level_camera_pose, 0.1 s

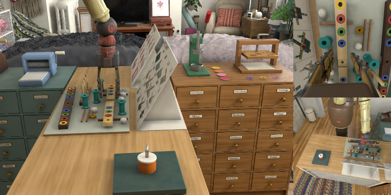R -165 485 1293, -2 100 0, -100 -2 -7, 52. Base. Camera 574, 0 37 93, 100 1 0
R459621573498600500400498493052 B500500500

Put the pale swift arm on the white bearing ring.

R459626573498600500400498493052
